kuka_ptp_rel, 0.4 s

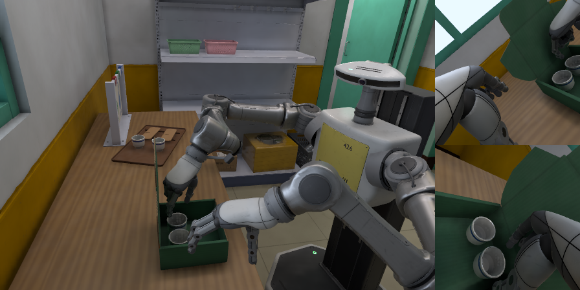R joints 89 39 -72 102 61 -73 50, 699 16 94, 10 -14 -98, 84 54 0, 41, tips 12 11 134, 17 88 136, 7 49 68, -11 47 60. L joints 55 66 -23 115 73 -76 25, 671 284 177, 18 -10 -98, -86 46 -21, 104, tips 9 10 133, 25 -112 135, 6 -113 135, -11 -113 131. Torso joints 508. Base. Camera 863 694 619, -34 -84 -43, -93 36 4

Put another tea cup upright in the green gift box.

R: PTP_REL {A1 -3.40, A2 13.26, A3 3.98, A4 11.47, A5 3.05, A6 0.74, A7 -1.11}
R: GRIP(40.0)
R: SET_thumb({thumb_x 0.8, thumb_y 1.6, thumb_z 0.0})
R: SET_middle({middle_x 0.0, middle_y -0.5, middle_z 8.9})
R: SET_ring({ring_x 0.0, ring_y -2.1, ring_z 7.9})
L: PTP_REL {A1 0.05, A2 0.06, A3 0.08, A4 -0.15, A5 0.18, A6 -0.01, A7 -0.13}
SET_torso({t1 -1.3})
